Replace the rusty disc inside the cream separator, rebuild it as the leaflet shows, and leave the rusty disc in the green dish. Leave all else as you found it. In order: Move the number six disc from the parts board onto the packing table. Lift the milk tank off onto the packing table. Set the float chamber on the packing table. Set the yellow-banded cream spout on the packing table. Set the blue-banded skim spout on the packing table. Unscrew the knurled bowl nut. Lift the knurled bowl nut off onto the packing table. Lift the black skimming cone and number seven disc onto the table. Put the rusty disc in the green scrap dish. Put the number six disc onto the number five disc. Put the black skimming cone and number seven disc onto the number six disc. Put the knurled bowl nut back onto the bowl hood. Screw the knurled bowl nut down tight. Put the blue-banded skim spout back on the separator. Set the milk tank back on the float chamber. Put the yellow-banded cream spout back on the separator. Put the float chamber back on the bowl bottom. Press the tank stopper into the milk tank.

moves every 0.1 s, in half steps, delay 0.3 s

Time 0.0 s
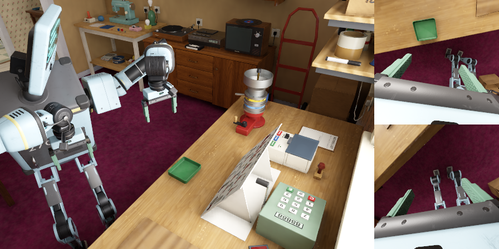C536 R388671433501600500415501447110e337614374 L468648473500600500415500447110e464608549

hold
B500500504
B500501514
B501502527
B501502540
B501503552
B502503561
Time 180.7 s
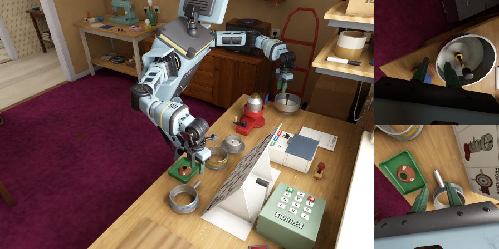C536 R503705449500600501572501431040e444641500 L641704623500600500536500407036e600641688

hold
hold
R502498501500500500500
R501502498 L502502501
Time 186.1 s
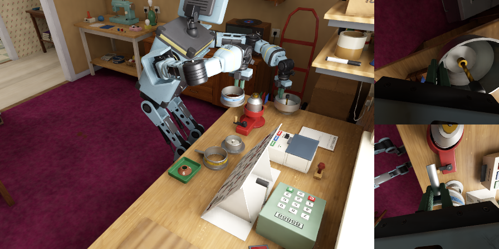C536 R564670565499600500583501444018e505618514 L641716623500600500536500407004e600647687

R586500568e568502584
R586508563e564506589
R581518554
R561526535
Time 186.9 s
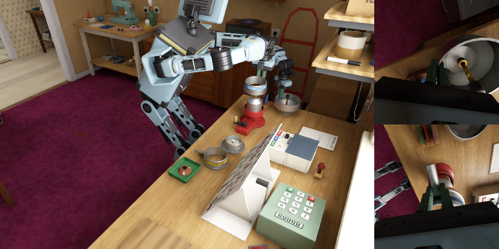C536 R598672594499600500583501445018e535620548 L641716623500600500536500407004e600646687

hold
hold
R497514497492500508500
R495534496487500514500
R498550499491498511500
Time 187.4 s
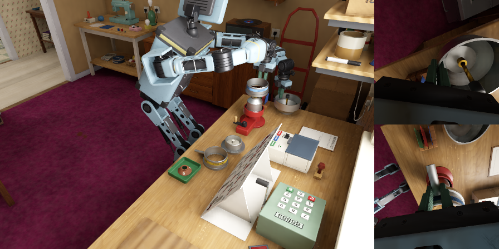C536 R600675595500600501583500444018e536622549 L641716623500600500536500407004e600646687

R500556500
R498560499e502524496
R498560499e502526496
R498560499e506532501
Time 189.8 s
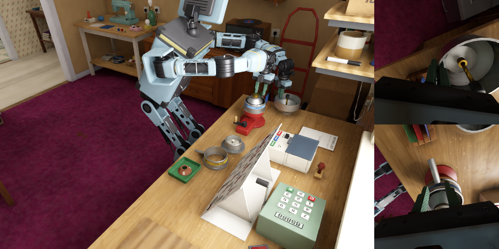C536 R598689593494600495578502438037e539631552 L641716623500600500536500407004e600647687

R435464422501552498500e435474413
R428484419500554500500e428482415
R429492417500554500500e422488419
R429502417500552500500e419498424
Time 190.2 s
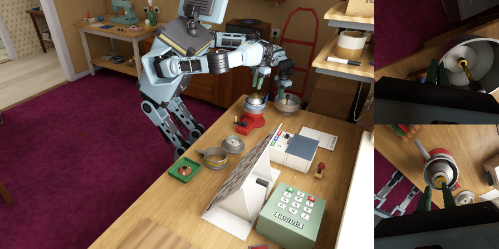C536 R588675581494600499550502413025e530620538 L641716623500600500536500407004e600646687

R429508417500552500500e416500431
R429512417500552500500e412506436
R429516417500552500500e408512441
R429520417498552499500e407514449
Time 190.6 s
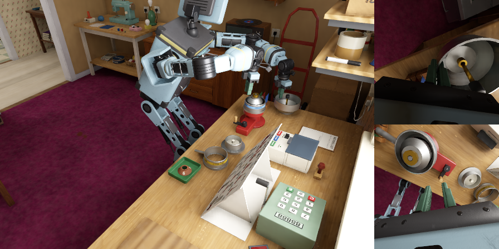C536 R572674562495600501512502401025e513617520 L641716623500600500536500407004e600646687

R430524420498554499500e405514457
R432526421498552499500
R434528420500552500500
R434530420500552500500
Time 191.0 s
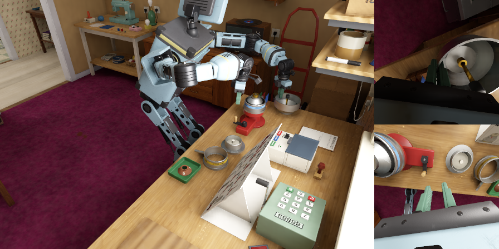C536 R557678544497600502472501404025e493619507 L641716623500600500536500407004e600646687

R432534421497552501500
R431538422497552501500
R435542424498552499500e415528496
R435544422498552499500
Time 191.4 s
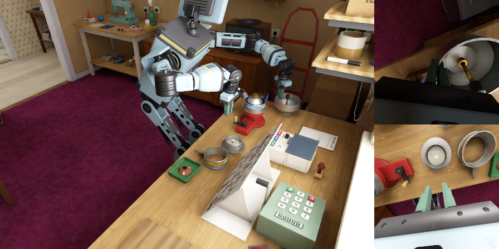C536 R543684526499600503437501423025e472625500 L641716623500600500536500407004e600646687

R437546425497552501500
R438552427497552501500
R442556432497552501500
R446564438497550501500
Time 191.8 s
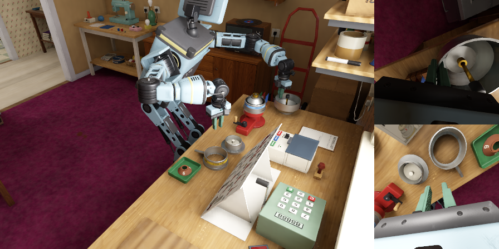C536 R528693509500600502412501453025e453632499 L641716623500600500536500407004e600646687

R458562451497544501500
R476550470498532499500
R490532487498518499500
R497514497
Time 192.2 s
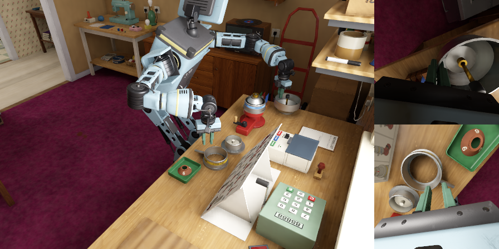C536 R516706495500600501401500490025e440639501 L641716623500600500536500407004e600646687

hold
R500500500500500500500
hold
R500510500500502500500
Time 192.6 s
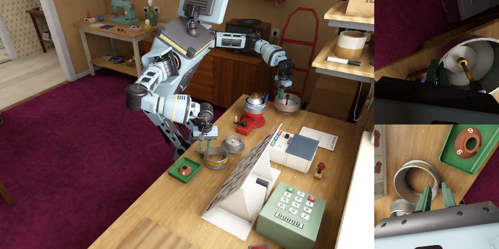C536 R514712492500600500400500502025e438641501 L641716623500600500536500407004e600646687

R500528500
R500534500500502500500
R500524500
R500520500
R500524500
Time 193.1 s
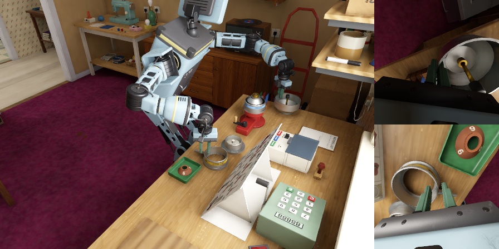C536 R514716492500600500400500503025e439641501 L641716623500600500536500407004e600646687

R500526500
R500520500
R500512500
hold
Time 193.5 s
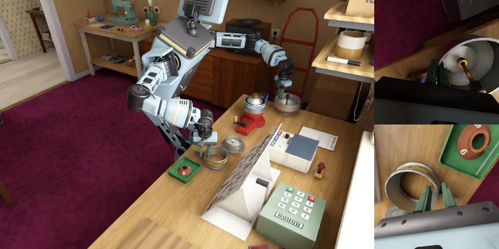C536 R514721492500600500400500503025e440642501 L641716623500600500536500407004e600646687

hold
R500500500500500500476
hold
hold
hold
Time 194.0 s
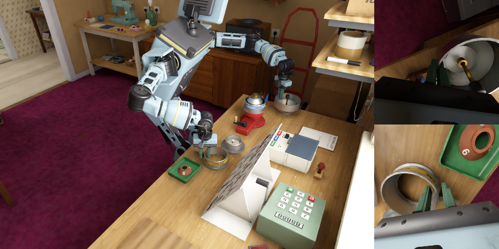C536 R514723492500600500400500503025e441642500 L641716623500600500536500407004e600646687

hold
hold
R500476500
R505450504
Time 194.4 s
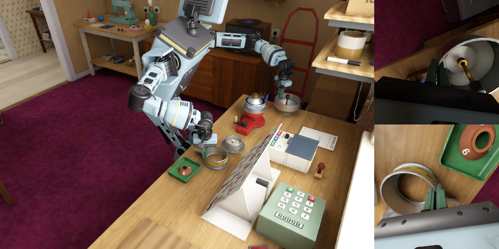C536 R514723492500600500400500503003e441642500 L641716623500600500536500407004e600646687

R517426521
R525412537
R537412551e522474494 Le500502500
R546420561
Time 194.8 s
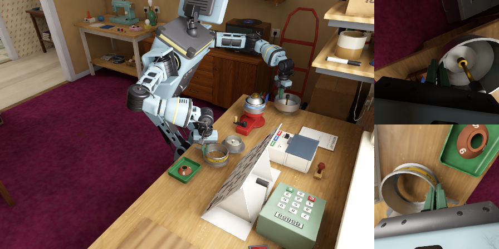C536 R514716493500600500400500503003e440642501 L641716623500600500536500407004e600646687

R551428568
R553438573
R556444576
R558448577
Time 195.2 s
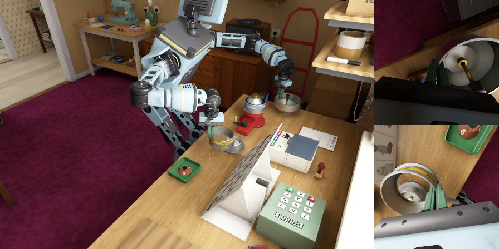C536 R523698505500600500400500503003e444637500 L641716623500600500536500407004e600646687

R557452579500498500500e575454504
R559454580
R560458583
R560462583
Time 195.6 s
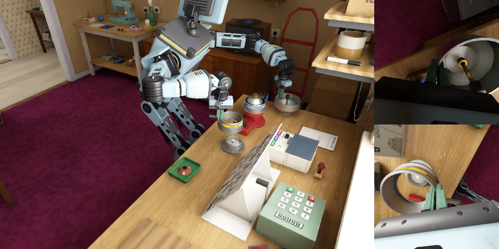C536 R535687522500600500400500503003e459630499 L641716623500600500536500407004e600646687

R560464583
R561466585e585460534
R561470585499500497500
R564472584
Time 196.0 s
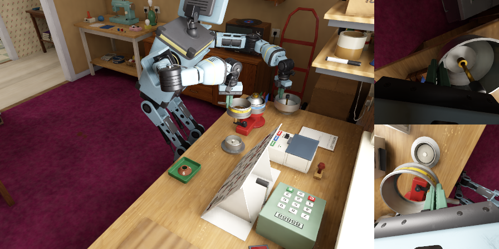C536 R547678540499600500400499503003e477621502 L641716623500600500536500407004e600647687

R563476586
R563480586e580480556
R561486585e575478563
R557492579501498498500
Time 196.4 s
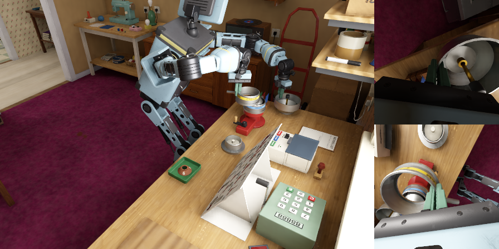C536 R561672559499600500400499503003e497614511 L641716623500600500536500407004e600646687

R542504559
R526512535
R513510514
hold
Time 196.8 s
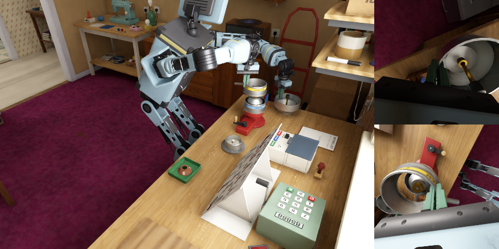C536 R573670577499600500400499502003e514610524 L641716623500600500536500407004e600646687

R500498500
hold
R500500500
R499514497499498497500
R497530497
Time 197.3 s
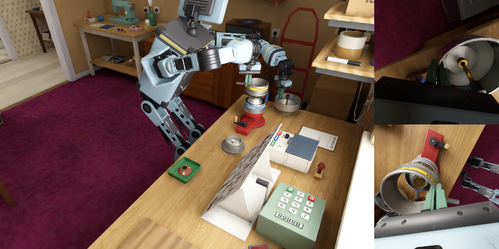C536 R576671580500600500400500502003e518611528 L641716623500600500536500407004e600646687

R497538497500498500500
R500538500
R500538500
R500538500e504510500
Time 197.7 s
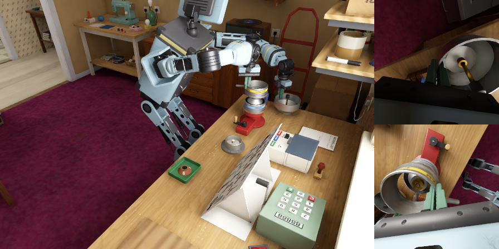C536 R575676580500600500400500501003e518612527 L641716623500600500536500407004e600646687

R500534500
R500528500
R500522500
R500514500
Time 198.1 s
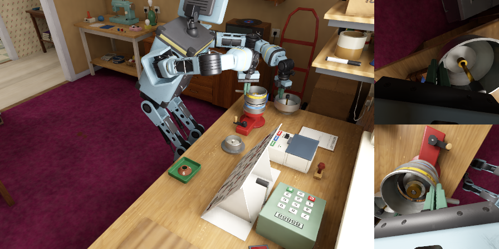C536 R575685580500600500400500500003e520616527 L641716623500600500536500407004e600646687

hold
R500502500
hold
hold
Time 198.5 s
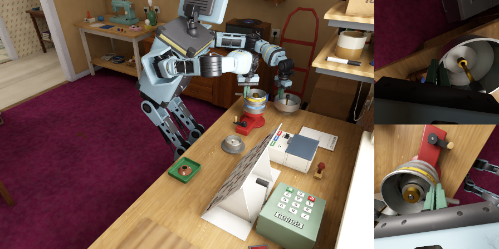C536 R576689580500600500400500500003e521619527 L641716623500600500536500407004e600646687

R500502500499500502520
hold
hold
hold
R500486500
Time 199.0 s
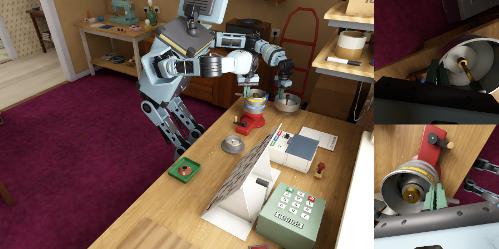C536 R575689580500600501400500500011e520619527 L641716623500600500536500407004e600646687

R500464500
R499446493500500500540
R493442482500498500540
R484454461500494500540
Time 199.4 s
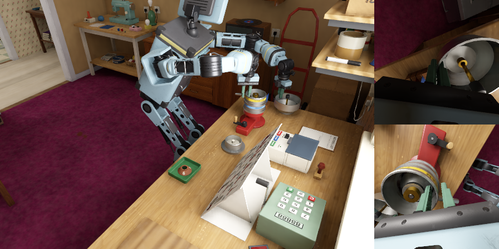C536 R576687580500600500400500500023e521618527 L641716623500600500536500407004e600646687

R473480432500494500540e448490458
R466506411500494500540
R462526405500492500536
R462538405500492500500
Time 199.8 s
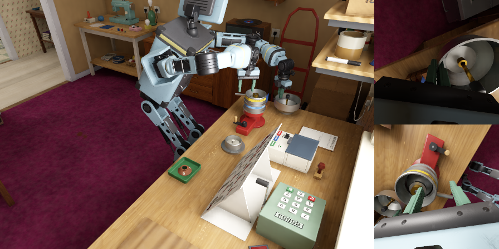C536 R573676574500600500400500498067e516614524 L641716623500600500536500407004e600646687

R463546408500492500500e437530453
R464552411499492502500e442528462
R465558413499494502500e443536465
R468562417500494500500e447536471
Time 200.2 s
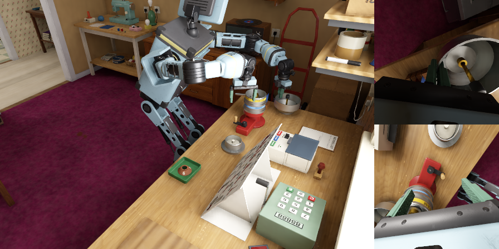C536 R565682553501600500400501492110e502618512 L641716623500600500536500407004e600646687

R469564419500492500500
R471570425500492500500
R475572432500494500500
R479570447500494500500
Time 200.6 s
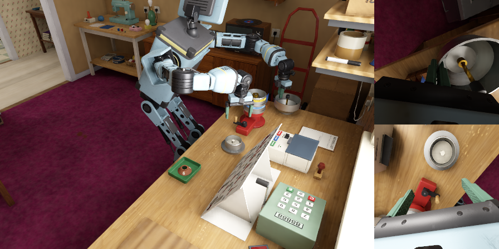C536 R558695534500600500401500487110e489625504 L641716623500600500536500407004e600646687

R487554470
R495534487498498499500
hold
hold
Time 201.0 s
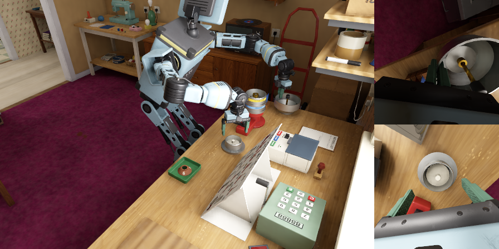C536 R553710521500600500402500482110e482634501 L641716623500600500536500407004e600647687

R500500500
hold
R500514500e506496502
R500538500
R500550500
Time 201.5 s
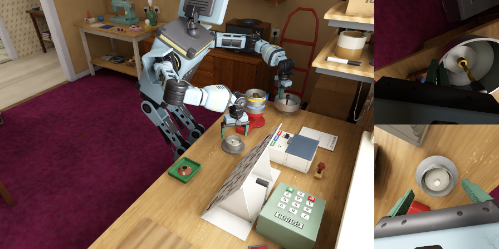C536 R553713520500600500402500481110e481636500 L641716623500600500536500407004e600647687

R497546501
R500528500
R500518500
R500512500
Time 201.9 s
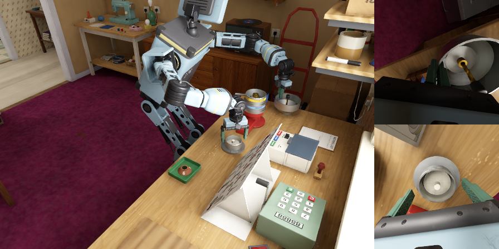C536 R553720520500600500402500481110e483637501 L641716623500600500536500407004e600646687

hold
hold
R500500500500500500462
hold
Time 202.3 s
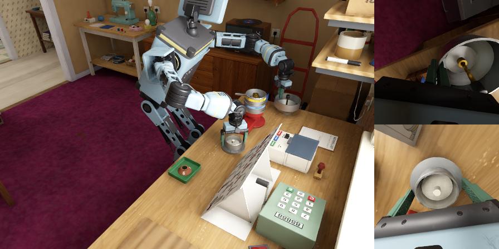C536 R553725520500600500402500481110e484640501 L641716623500600500536500407004e600646687

hold
hold
hold
hold
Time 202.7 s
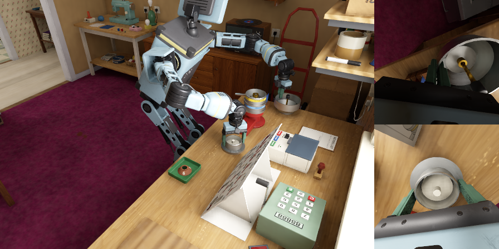C536 R553725520500600500402500481088e484640501 L641716623500600500536500407004e600646687

R500476500
R502450501
R506420507
R509404515e497458501
R516396524e504450506
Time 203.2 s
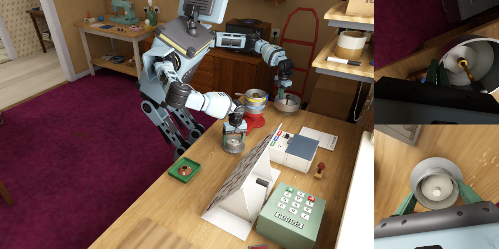C536 R553723520500600500402500481088e483639501 L641716623500600500536500407004e600646687

R521398533e518458510
R531404544e530460515
R534416554e541462520
R539422562e548462525
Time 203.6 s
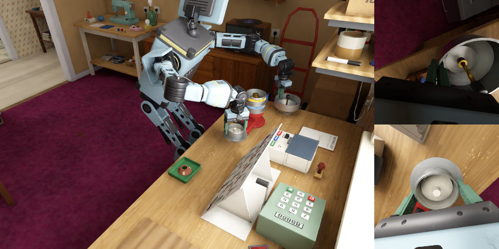C536 R555704523500600500402500481088e482631501 L641716623500600500536500407004e600647687

R545424567e554456532
R546440574e560464537
R551448579e564466543
R554458582
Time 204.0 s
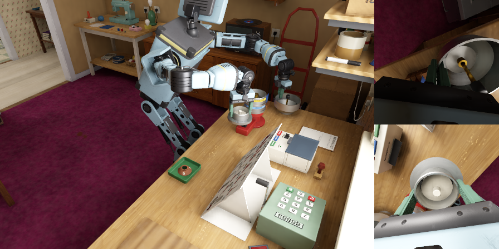C536 R562685534500600500402500481088e490622505 L641716623500600500536500407004e600646687

R555464585
R553476588
R555484589e568486564
R556496587e567492568
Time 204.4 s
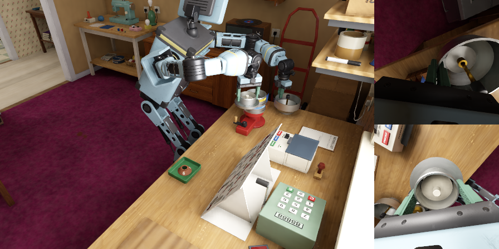C536 R572674551500600500402500481088e504615515 L641716623500600500536500407004e600646687

R552506581e559500565
R536516559
R521522533
R508514512
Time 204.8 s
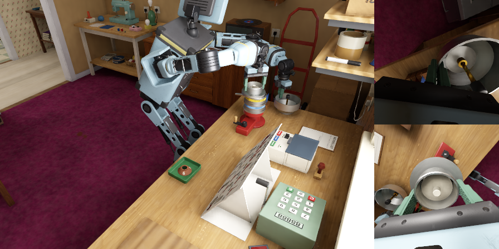C536 R584670571500600500402500481088e519613528 L641716623500600500536500407004e600646687

hold
hold
hold
R500502500
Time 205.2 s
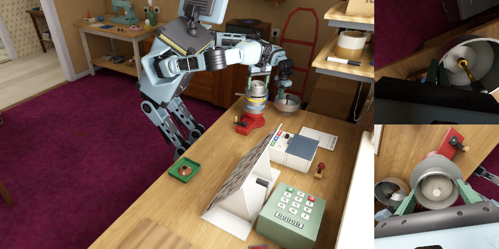C536 R590674580500600500402500481088e526615535 L641716623500600500536500407004e600646687

R501506498
R499516497
R498524499
R499522502
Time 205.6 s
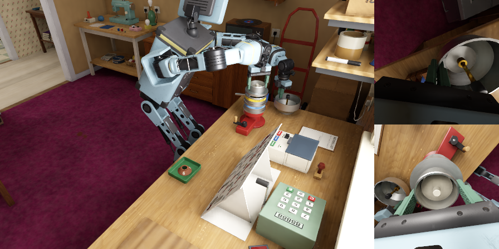C536 R589674580500600500402500481088e526615535 L641716623500600500536500407004e600646687

R500514500
R500506500
hold
hold
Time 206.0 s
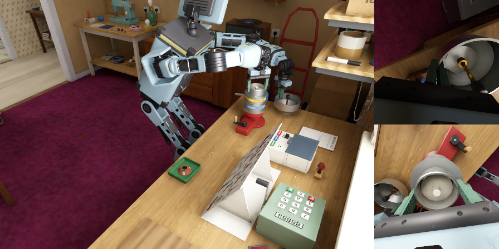C536 R589679580500600500402500481088e526617535 L641716623500600500536500407004e600646687

R500504500500500500515
hold
hold
hold
R500486500 L500488500
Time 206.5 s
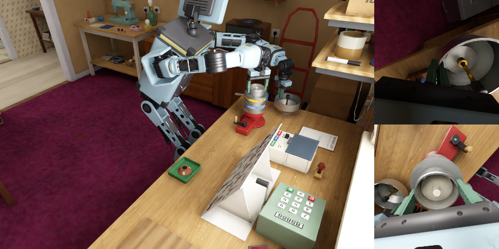C536 R589680580500600500402500481092e526617535 L641716623500600500536500407004e600646687

R500466500 L500466500
R497450497 L499436497
R490446489e484470497 L495406496e500450511
R472452473 L493394495e500446511
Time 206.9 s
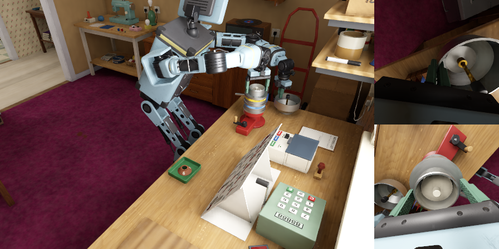C536 R589679580500600500402500481103e526617535 L640715623500600501536501407004e600646687

R452464449 L490392493e499450508
R438480432 L482398490e497450503
R432488425 L478394486e495444502
R428500424e424506435 L470398485
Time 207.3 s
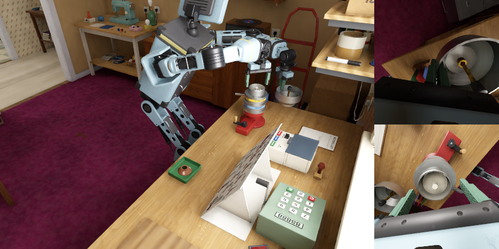C536 R587668577500600500402500481103e522611533 L640698623500600501536501407004e600637688

R427506423e419506439 L461402483
R430506424 L456402477
R428514424 L444416474
R431514422 L435422468
